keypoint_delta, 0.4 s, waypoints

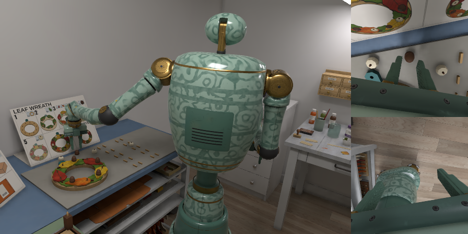R 467 741 1420, 0 100 0, 97 0 -26, 110. L -494 672 1341, 1 100 -1, 88 0 48, 31. Base. Camera 1530, 2 33 94, 100 -6 0

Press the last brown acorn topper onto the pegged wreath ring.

R500500500 L500523499 B500500500
